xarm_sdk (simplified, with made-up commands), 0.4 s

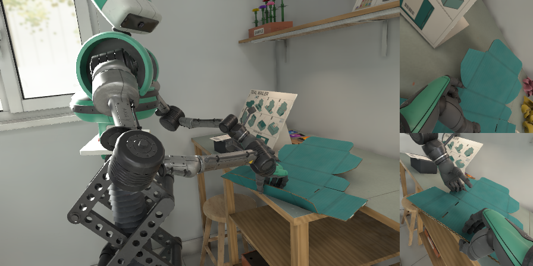R 430 -161 21, -8 33 -94, 74 65 16, 16, tips 17 33 122, 21 61 122, 4 66 123, -12 77 122, -28 76 109. L 525 -7 63, 44 -84 -32, -49 -53 70, 56, tips 15 1 124, 15 -96 125, 6 -44 75, -10 -40 66, -22 -39 60. Base. Camera 180 -1002 422, 7 97 -23, 99 -9 -9
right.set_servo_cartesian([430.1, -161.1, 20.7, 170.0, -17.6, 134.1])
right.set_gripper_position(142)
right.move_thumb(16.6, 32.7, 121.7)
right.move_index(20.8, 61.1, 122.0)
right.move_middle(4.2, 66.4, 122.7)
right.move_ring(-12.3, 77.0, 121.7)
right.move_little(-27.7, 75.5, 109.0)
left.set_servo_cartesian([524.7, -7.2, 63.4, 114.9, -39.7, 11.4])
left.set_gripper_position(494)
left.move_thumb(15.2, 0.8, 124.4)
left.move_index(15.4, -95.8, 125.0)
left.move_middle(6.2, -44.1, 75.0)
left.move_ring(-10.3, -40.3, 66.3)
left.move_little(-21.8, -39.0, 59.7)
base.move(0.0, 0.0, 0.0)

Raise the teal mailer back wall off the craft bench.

right.set_servo_cartesian([426.3, -168.2, 8.9, 170.7, -17.9, 131.9])
right.set_gripper_position(115)
right.move_thumb(15.9, 29.7, 122.9)
right.move_index(20.8, 59.4, 124.3)
right.move_middle(4.2, 56.4, 124.1)
right.move_ring(-12.5, 55.9, 121.3)
right.move_little(-27.9, 57.8, 109.1)
left.set_servo_cartesian([518.1, -18.6, 66.8, 116.7, -43.4, 9.1])
left.set_gripper_position(464)
left.move_thumb(15.3, 0.0, 125.0)
left.move_index(15.4, -90.4, 126.3)
left.move_middle(6.2, -43.6, 74.8)
left.move_ring(-10.4, -40.5, 66.3)
left.move_little(-21.5, -38.9, 59.7)
base.move(0.0, 0.1, 0.0)
